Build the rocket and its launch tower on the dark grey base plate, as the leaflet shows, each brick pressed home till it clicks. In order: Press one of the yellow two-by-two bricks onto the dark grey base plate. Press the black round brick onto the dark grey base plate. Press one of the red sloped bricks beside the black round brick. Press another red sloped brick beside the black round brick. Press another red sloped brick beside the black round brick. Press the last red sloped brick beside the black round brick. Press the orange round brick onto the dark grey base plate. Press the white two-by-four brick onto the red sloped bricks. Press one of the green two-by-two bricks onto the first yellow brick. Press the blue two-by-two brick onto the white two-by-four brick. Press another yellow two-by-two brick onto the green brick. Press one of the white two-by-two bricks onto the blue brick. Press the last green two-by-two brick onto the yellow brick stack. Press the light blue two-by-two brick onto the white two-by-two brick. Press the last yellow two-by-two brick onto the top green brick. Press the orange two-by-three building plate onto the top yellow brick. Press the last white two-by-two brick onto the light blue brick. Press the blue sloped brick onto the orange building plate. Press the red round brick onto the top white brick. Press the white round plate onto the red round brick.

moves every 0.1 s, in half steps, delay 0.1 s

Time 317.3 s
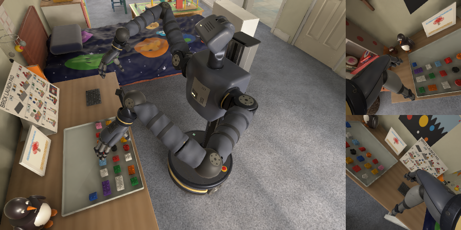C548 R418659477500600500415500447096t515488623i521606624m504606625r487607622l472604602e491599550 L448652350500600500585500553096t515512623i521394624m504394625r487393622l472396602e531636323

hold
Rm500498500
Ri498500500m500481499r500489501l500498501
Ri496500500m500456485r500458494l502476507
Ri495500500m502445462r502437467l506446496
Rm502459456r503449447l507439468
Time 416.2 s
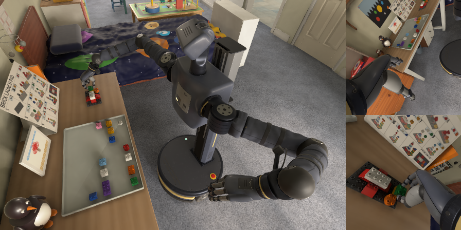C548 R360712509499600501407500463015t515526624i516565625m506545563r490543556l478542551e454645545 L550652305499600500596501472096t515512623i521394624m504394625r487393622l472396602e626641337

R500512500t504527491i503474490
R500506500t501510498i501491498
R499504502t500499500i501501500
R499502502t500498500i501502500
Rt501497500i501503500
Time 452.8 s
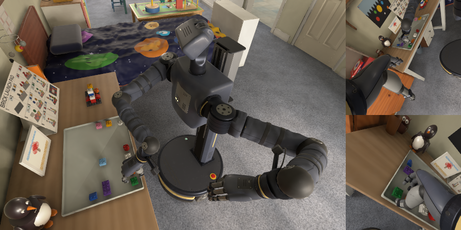C548 R459709342500600500408500461031t515515624i515578625m506543574r490540566l478540559e440660421 L549652305500600500596500472096t515512623i521394624m504394625r487393622l472396602e626641337

R497514503500498500500t500505500
R496526505i500496500
R499528504t500504500i500496500
R499524502t500503500i500496500
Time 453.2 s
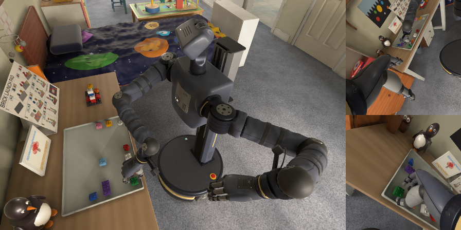C548 R459713342500600500408500460024t515519624i515574625m506543574r490540566l478540559e440661422 L549652305500600500596500472096t515512623i521394624m504394625r487393622l472396602e626641337

R500518500t500503500i500496500
R500510500t500503500i500496500
R500504500t500503500i500496500
Rt500503500i500496500
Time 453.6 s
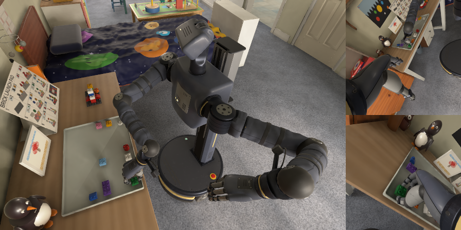C548 R458716342500600500408500460019t515523624i515569625m506543574r490540566l478540559e440664423 L549652305500600500596500472096t515512623i521394624m504394625r487393622l472396602e626641337

Rt500503500i500496500
Rt500505499i500494499
Rt501519495i502481494m500500498r500500498l501500498
Rt503531489i505470487m500500497r500500497
Rt503534487i506467485m500500497l501500497
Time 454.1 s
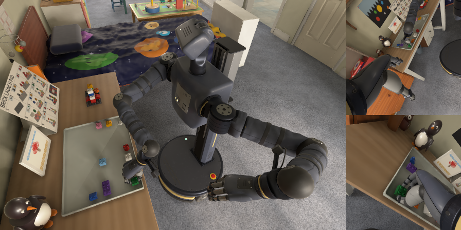C548 R458716342500600500408500460015t515525624i515566625m506543573r490540565l479540558e440664423 L549652305500600500596500472096t515512623i521394624m504394625r487393622l472396602e626641337

Rt503535486i506467485m500500497r500500497
R499500502m500500497r500500497l500500498
Rm500500497r500500497l500500498
Rt505534487m500500497r500500497l500500498
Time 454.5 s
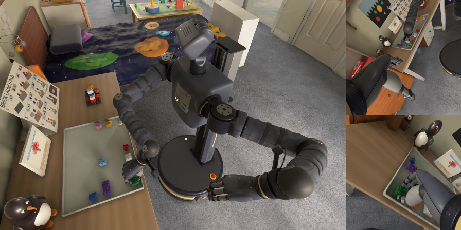C548 R458716343500600500408500460014t514526624i516566625m506544569r490540561l479540556e440664423 L549652305500600500596500472096t515512623i521394624m504394625r487393622l472396602e626641337

hold
Rm500500497r500501497l500501498
hold
R501484503t506534486m500500497l500501498
R499458502
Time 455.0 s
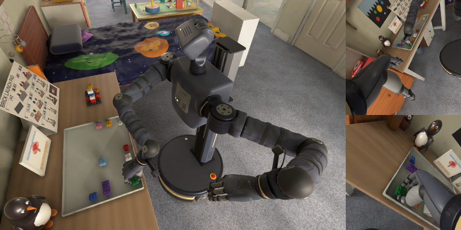C548 R458716343500600500408500460014t514526624i516566625m506544565r490540558l478540553e440664423 L549652305500600500596500472096t515512623i521394624m504394625r487393622l472396602e626641337

R490440518m500501498r500501499l500501499e479466512
R474436546
R459446573
R447466588r499501499
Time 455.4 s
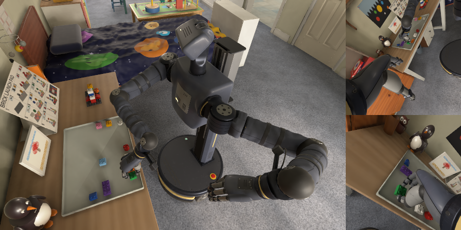C548 R456705347500600500408500460014t515526624i516566625m506544563r490541557l478542551e435658426 L549652305500600500596501472096t515512623i521394624m504394625r487393622l472396602e626641337

R445484595e449492590
R444490597e452488600
R444492597
R445494595
